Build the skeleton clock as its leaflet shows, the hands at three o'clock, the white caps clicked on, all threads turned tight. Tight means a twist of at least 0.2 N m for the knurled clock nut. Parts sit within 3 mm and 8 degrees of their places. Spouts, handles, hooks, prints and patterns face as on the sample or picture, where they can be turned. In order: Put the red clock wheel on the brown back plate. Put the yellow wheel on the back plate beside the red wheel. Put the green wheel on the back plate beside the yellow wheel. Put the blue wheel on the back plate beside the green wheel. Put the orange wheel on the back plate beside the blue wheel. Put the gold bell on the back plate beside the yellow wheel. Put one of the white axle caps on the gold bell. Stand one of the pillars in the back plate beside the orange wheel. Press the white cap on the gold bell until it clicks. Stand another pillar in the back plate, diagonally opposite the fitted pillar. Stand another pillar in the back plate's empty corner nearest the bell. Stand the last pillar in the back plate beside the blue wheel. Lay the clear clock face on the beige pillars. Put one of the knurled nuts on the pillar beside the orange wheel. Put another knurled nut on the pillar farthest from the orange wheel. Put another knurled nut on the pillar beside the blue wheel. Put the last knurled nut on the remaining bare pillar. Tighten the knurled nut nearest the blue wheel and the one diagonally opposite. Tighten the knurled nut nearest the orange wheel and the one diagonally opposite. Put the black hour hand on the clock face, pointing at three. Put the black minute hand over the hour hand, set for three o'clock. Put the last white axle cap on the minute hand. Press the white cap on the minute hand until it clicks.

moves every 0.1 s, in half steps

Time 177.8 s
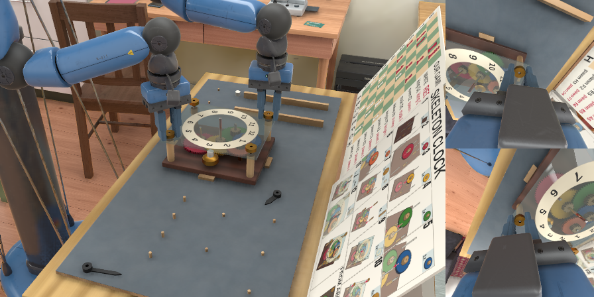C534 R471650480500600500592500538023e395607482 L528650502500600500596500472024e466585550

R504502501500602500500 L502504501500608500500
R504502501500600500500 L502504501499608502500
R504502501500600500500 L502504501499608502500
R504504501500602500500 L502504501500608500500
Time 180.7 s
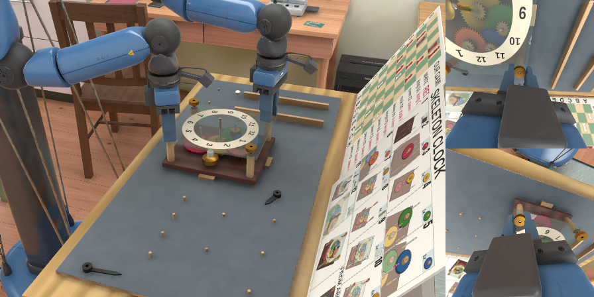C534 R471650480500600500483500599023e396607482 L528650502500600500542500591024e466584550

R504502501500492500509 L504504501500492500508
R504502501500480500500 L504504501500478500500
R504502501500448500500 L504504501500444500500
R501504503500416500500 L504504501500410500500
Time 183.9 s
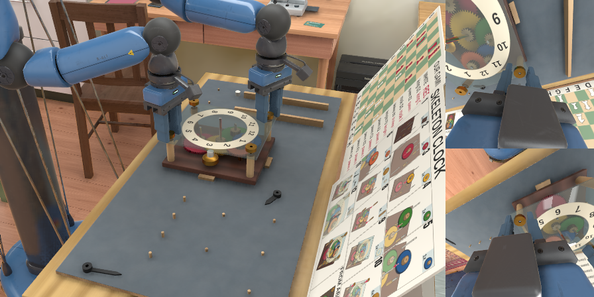C534 R471650480500600500545500590032e396607482 L528650502501600500574500568032e465585550

R504504501500442500500
L504504499499500502500
R504502501500498500500
L504502501500500500500
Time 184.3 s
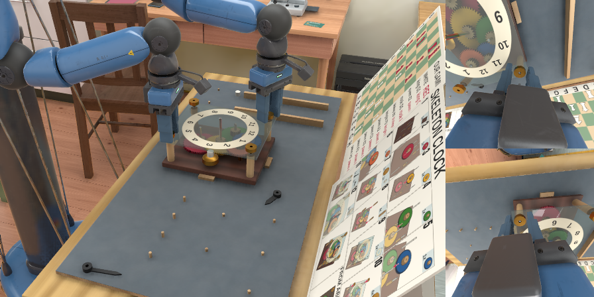C534 R472650480500600500520500598032e396607482 L528650501500600500573500569032e466584550

hold
hold
R501504503500508500468 L502504501500508500468
R502504501500522500500 L504506501500522500500
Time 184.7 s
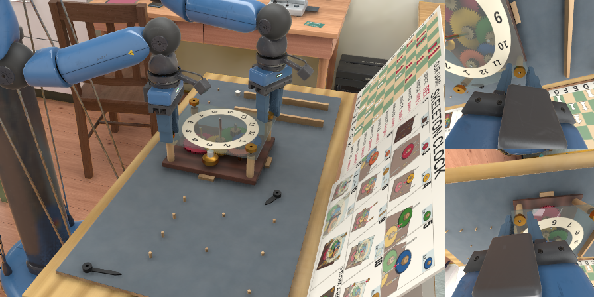C534 R471650480500600500523500597032e395607482 L528650502500600500574500567032e466585550

R504504501500554500500 L504506501500554500500
R504502501500584500500 L504504501500584500500
R504504501500598500500 L504504501500598500500
R504502501500600500500 L502504501499602502500
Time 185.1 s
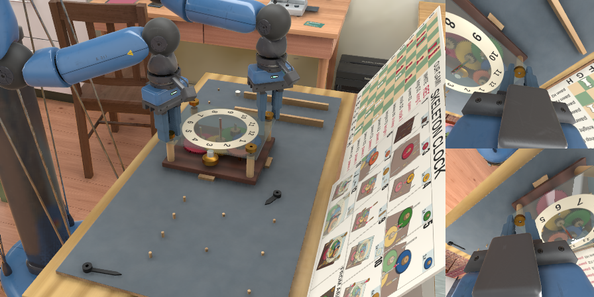C534 R471650480501600500571499570024e395607482 L528650502501600500599499516024e466585550

R504502501500600500500 L502504501499600502500
R504504501500602500500 L502504501500600500500
R504502501500602500500 L502504501500600500500
R504502501500596500500 L502504501500596500500
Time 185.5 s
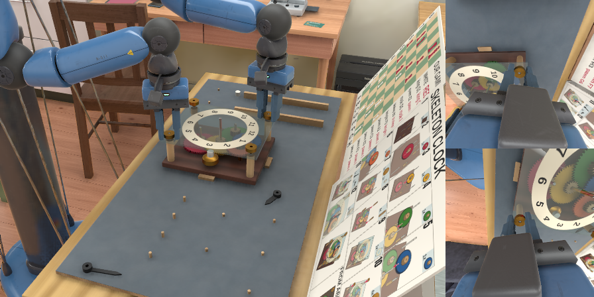C534 R471650480501600500600499499024e395607482 L528650502500600500582500443024e466585550

R504502501502572501500 L502504501500572500500
R504502501502546501500 L502504501500548500500
R504502501500536500500 L502504501500536500500
R504502501499534502500 L502504501500534500500
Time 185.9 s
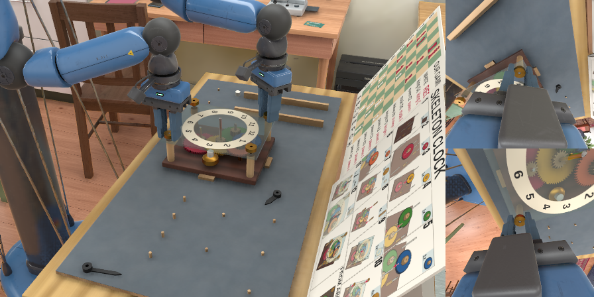C534 R471650480500600500590500457024e395607482 L528650502500600500550500413024e466585550

R504502501499532502500 L502504501500534500500
R502504501500532500500 L502504501500532500500
R502504501500534500500 L502504501500532500500
R502504501500534500500 L502504501499534502500
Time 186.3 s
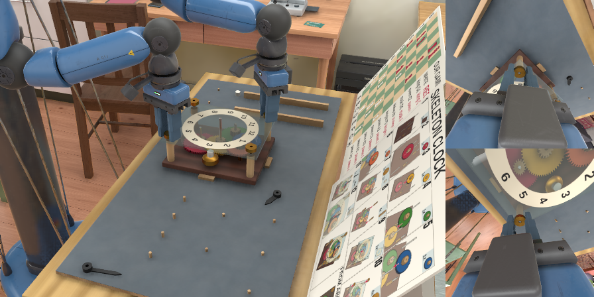C534 R471650480500600500577500436024e395607482 L528650502500600500526500403024e466585550

R502504501500532500500 L502504501499534502500
R502504501500532500500 L502504501500532500500
R502504501500534500500 L502504501500532500500
R502504501500534500500 L502504501500534500500
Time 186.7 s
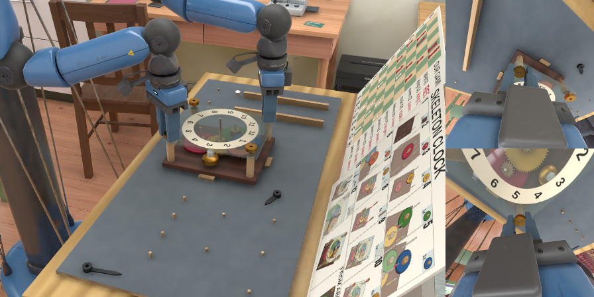C534 R472650480500600500558500418024e395607482 L528650502500600500501500400024e466585550

R502504501499532502500 L502504501500534500500
R502504501499532502500 L502504501500532500500
R502504501500534500500 L502504501500532500500
R502504501500534500500 L502504501502534501500
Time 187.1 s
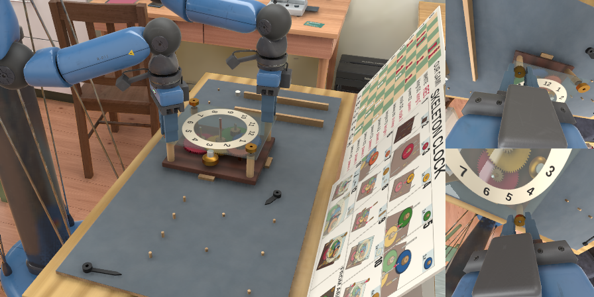C534 R472650480500600500535500406024e395607482 L528650502500600500475500403024e466585550

R502504501500532500500 L502504501502534501500
R502504501500538500500 L502504501500538500500
R502504501499562502500 L502504501499562502500
R502504501499586502500 L502504501499586502500
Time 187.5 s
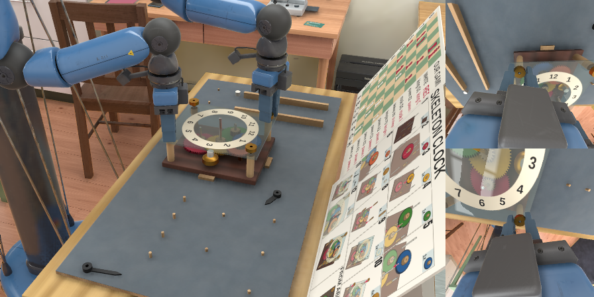C534 R472650480500600500500500400024e396607482 L528650502500600500442500418024e466584550

R501504503500598500500 L502504501500598500500
R501504503500596500500 L502504501500596500500
R501502503500496500500 L502504501500496500500
hold
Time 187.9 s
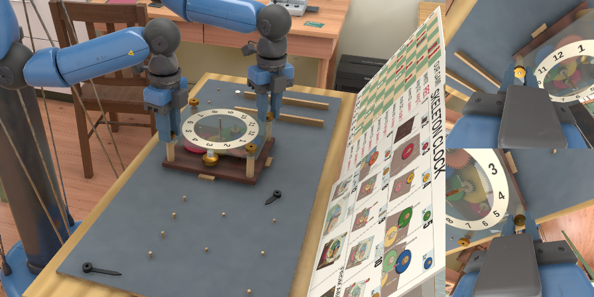C534 R472650480500600500458500409024e395607482 L528650502500600500414500449023e466585550

hold
hold
hold
R501502503500506500500
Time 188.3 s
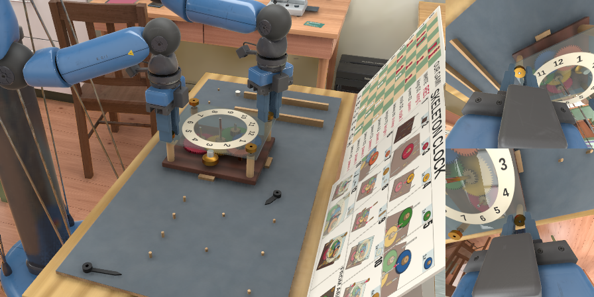C534 R472650480500600500463500407024e395607482 L528650502500600500418500443023e466585550

R501502503500518500500
R501502503499548502500
R501502503501578503500
R503502503502590501500
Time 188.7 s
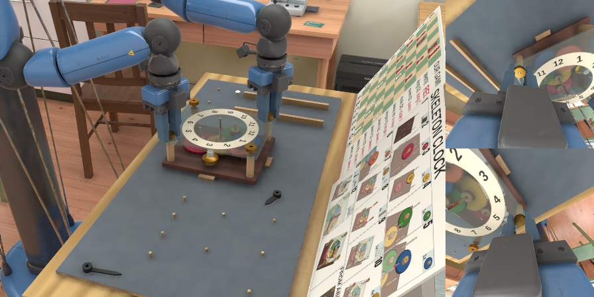C534 R471650480500600500427500432024e395607482 L528650502500600500418500443023e466585550

R504502501500594500500
R504502501500594500500
R504502501500594500500
R504502501500594500500
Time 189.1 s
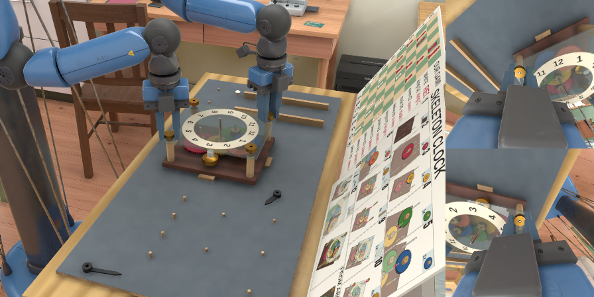C534 R471650480500600500400500497023e395607482 L528650502500600500418500443023e466585550

R504502501500594500500
R502502501500594500500
R502502501500594500500
R502502501500594500500
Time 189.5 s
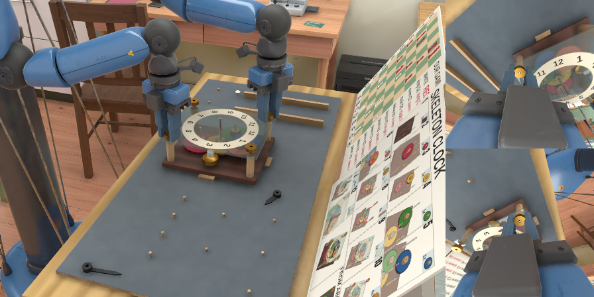C534 R472650480500600500423500564023e395607482 L528650502500600500418500443023e466585550

R502502501500590500500
R501502503500500500500
hold
hold
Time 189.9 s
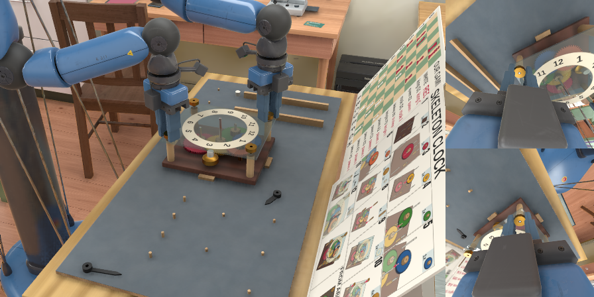C534 R471650480501600500429500570023e395607482 L528650502500600500418500443023e466585550

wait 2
L502504501500502500500
R503502503500508500500 L502504501500508500500
R503502503500518500500 L502504501500518500500
R503502503500542500500 L502504501500540500500
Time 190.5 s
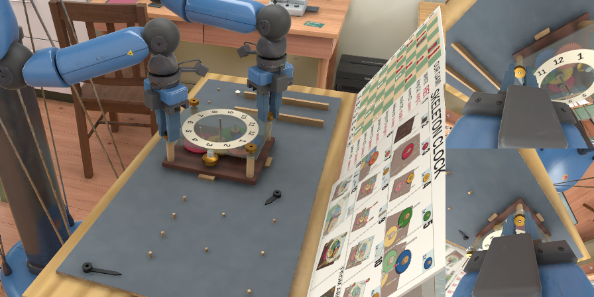C534 R472650480501600500433500574023e395607482 L528650502500600500414501449023e466585550

R502502501502560501500 L502504501499556502500
R502502501502542501500 L502504501499540502500
L502504501500514500500
hold
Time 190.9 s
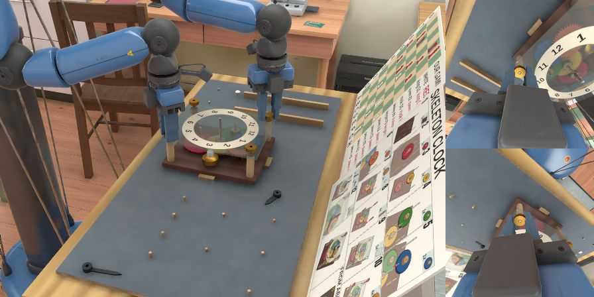C534 R472650480501600501457500590025e395607482 L528650502500600500403500474022e466585550

R501504503499502502500
hold
hold
L502504501500508500500
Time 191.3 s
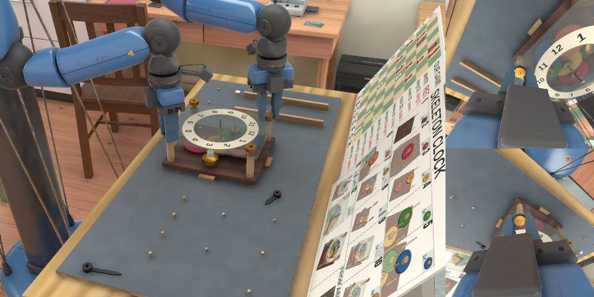C534 R472650480500600500457500590024e395607482 L528650502500600500403500475022e466585550

L503504499500520500500
L503504499500542500500
L502504501499558502500
L502504501499542502500
